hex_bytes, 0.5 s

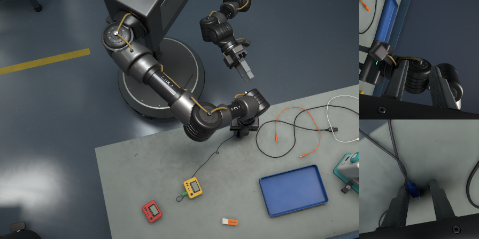R 253 1420 257, 0 98 -21, 100 0 -3, 32. L 260 1229 436, 50 5 -87, 11 -99 1, 32. Camera 1436, 0 98 22, 100 0 0

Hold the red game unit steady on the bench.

6F972062083C7ED8A353677B7268DC8816CEA6E7E2
